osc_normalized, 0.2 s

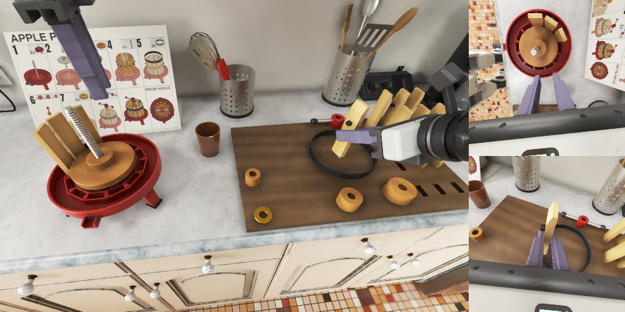R 521 -244 138, 73 29 -62, 36 -93 0, 11. L 502 244 261, 1 0 -100, 96 27 1, 27. Base. Head 1 46. Camera 150 1 456, 69 1 -72, 1 -100 0

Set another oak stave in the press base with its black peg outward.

[-0.022, 0.338, 0.023, -0.009, 0.000, 0.163, 1.00, -0.100, -0.354, 0.001, 0.007, 0.000, -0.354, 0.58, 0.000, 0.000, 0.000, 0.000, 0.000]
